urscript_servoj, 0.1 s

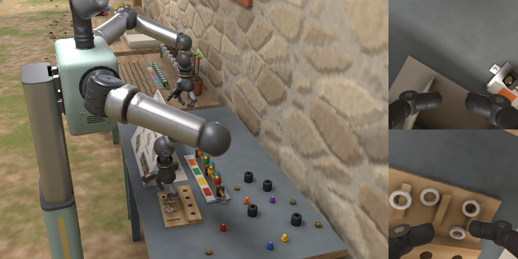R joints 74 41 -116 135 -57 -36 65, 278 -119 57, 4 18 -98, -31 94 16, 32, tips 0 -27 129, 23 99 132, 0 22 131, -23 100 132. L joints 110 52 -124 102 -70 8 -108, 521 339 200, 0 0 -100, 42 -91 0, 21, tips 0 21 129, 23 -102 130, 0 -18 131, -23 -102 130. Torso joints 860. Base. Camera -68 -1409 1006, 30 84 -45, 94 -34 0
servoj([1.2951, 0.7228, -2.0331, 2.3479, -1.0008, -0.6215, 1.1267]) # right
rq_move(191) # right
set_thumb([0.000, -0.027, 0.129]) # right
set_index([0.023, 0.099, 0.132]) # right
set_middle([0.000, 0.022, 0.131]) # right
set_ring([-0.023, 0.100, 0.132]) # right
servoj([1.9275, 0.9103, -2.1600, 1.7771, -1.2294, 0.1442, -1.8838]) # left
rq_move(212) # left
set_thumb([0.000, 0.021, 0.129]) # left
set_index([0.023, -0.102, 0.130]) # left
set_middle([0.000, -0.018, 0.131]) # left
set_ring([-0.023, -0.102, 0.130]) # left
set_torso([0.860])
set_base([0.000, 0.000, 0.0000])

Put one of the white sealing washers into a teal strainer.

servoj([1.3098, 0.6853, -2.0471, 2.3326, -1.0424, -0.6038, 0.9773]) # right
rq_move(211) # right
set_thumb([0.000, -0.022, 0.128]) # right
set_index([0.023, 0.101, 0.130]) # right
set_middle([0.000, 0.019, 0.129]) # right
set_ring([-0.023, 0.101, 0.130]) # right
